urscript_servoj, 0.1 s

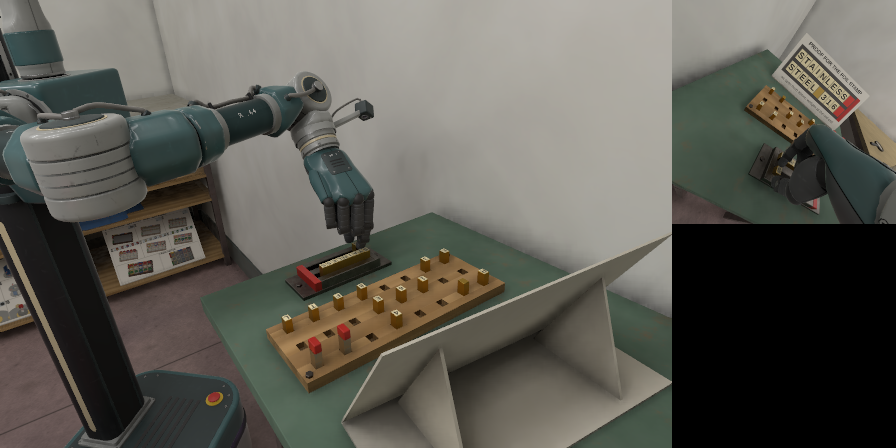R joints 92 27 -90 94 56 -105 109, 603 -84 41, 0 -1 -100, 68 -73 1, 7, tips 15 31 125, 15 60 126, 7 45 67, -10 41 60, -22 40 54. Torso joints 545. Camera 738 -672 353, -24 87 -43, 97 23 -9
servoj([1.6015, 0.4672, -1.5786, 1.6341, 0.9826, -1.8278, 1.9035])
rq_move(237)
set_thumb([0.015, 0.031, 0.125])
set_index([0.015, 0.060, 0.126])
set_middle([0.007, 0.045, 0.067])
set_ring([-0.010, 0.041, 0.060])
set_little([-0.022, 0.040, 0.054])
set_torso([0.545])

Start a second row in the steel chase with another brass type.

servoj([1.6128, 0.4831, -1.5693, 1.6441, 0.9900, -1.8357, 1.8905])
rq_move(228)
set_thumb([0.015, 0.030, 0.125])
set_index([0.015, 0.065, 0.125])
set_middle([0.007, 0.044, 0.072])
set_ring([-0.010, 0.041, 0.061])
set_little([-0.022, 0.040, 0.057])
